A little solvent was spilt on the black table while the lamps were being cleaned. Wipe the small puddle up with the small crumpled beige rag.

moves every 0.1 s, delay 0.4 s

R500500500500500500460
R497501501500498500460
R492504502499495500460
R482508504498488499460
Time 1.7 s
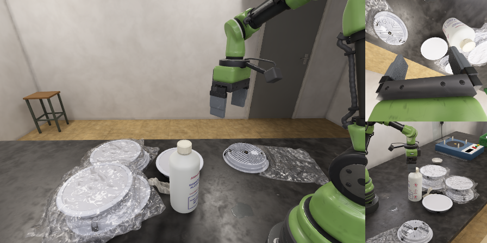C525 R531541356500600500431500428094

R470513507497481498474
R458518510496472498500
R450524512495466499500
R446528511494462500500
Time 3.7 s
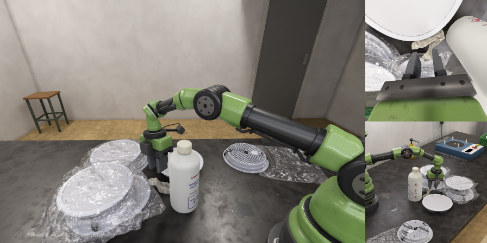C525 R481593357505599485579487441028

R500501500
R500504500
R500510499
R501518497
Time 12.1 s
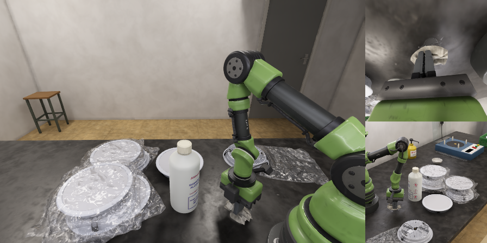C525 R539609333502600497562497421002

R518501499494500497500
R516502505498500500500
R513502510501500502500
R507502515505500503500
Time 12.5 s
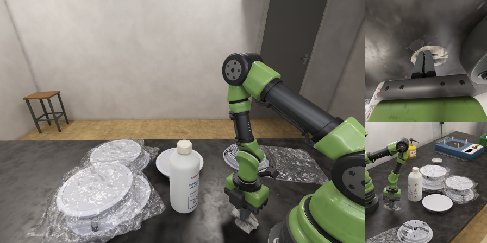C525 R543609329505600492562490422002

R501502518507500504500
R495502519507500503500
R491501518
R487501515503500501500
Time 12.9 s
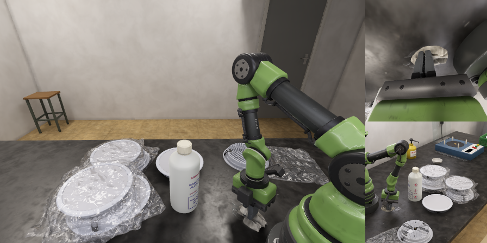C525 R548609330505599490562489422002

R484501511
R483501506
R482501502
R483501497
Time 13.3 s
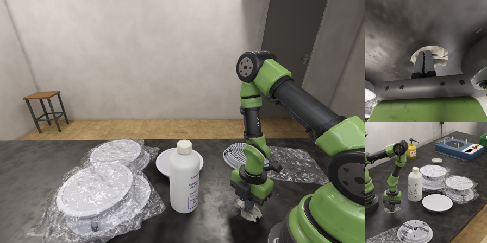C525 R547609336502600496562495422002

R485501492500500500500
R490501487
R495501484
R501501482
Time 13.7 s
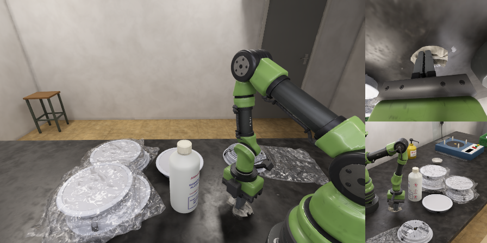C525 R541609338502600497562496422002

R505501483
R509501484497500498500
R513501486494500496500
R516501489492500494500
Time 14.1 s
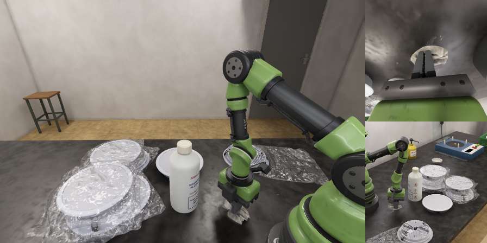C525 R538609334502600497562497421002

R518501493492500495500
R518501498494500497500
R517501503496500499500
R514502509499500501500
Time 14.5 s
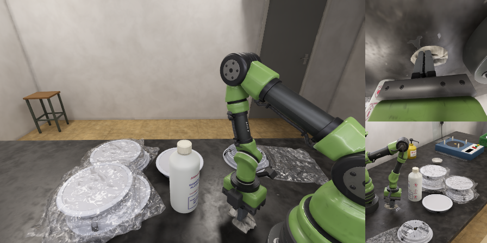C525 R541609329504600493562492422002

R511502513503501502500
R505502517506501504500
R500502519508500504500
R494501519507500504500
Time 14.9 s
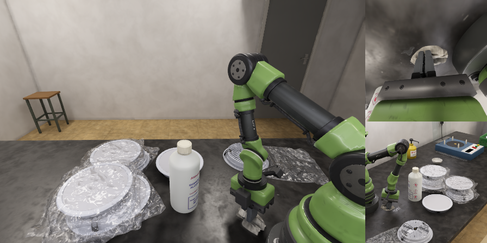C525 R547609328507599487562485423002

R490501518505500502500
R487501514503500501500
R485501511
R485501508
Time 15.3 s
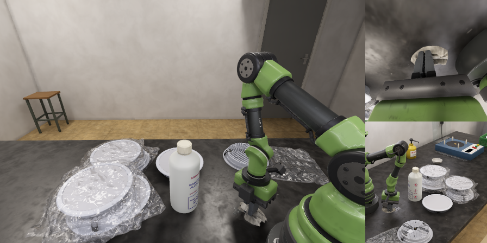C525 R549609334503600493562493422002

R486501505
R490501503
hold
hold
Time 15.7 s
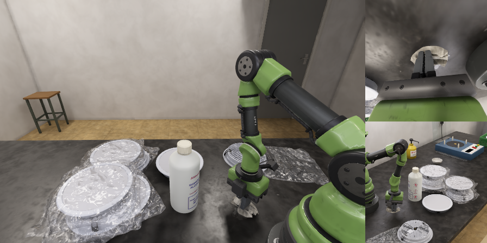C525 R545609338502600496562496421002

hold
R495501499
R491501497
R487501493501500500500
